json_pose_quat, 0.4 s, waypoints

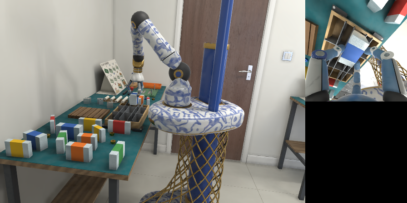R 128 -402 939, 2 -2 -100, -82 57 -3, 48, tips 0 -39 147, 23 17 146, -23 17 145. Base. Camera 732 1012 1342, -44 -85 -28, -89 45 5
{"arm": {"position": [0.128, -0.402, 0.939], "rotation": [0.006, -0.462, 0.887, -0.012], "gripper": 0.048, "thumb": [0.000, -0.039, 0.147], "index": [0.023, 0.017, 0.146], "middle": [-0.023, 0.017, 0.145]}, "base": [0.000, 0.000, 0.000]}

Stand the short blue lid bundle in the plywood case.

{"arm": {"position": [0.127, -0.401, 0.922], "rotation": [0.006, -0.466, 0.885, -0.011], "gripper": 0.033, "thumb": [0.000, -0.028, 0.144], "index": [0.019, 0.011, 0.144], "middle": [-0.019, 0.010, 0.143]}}
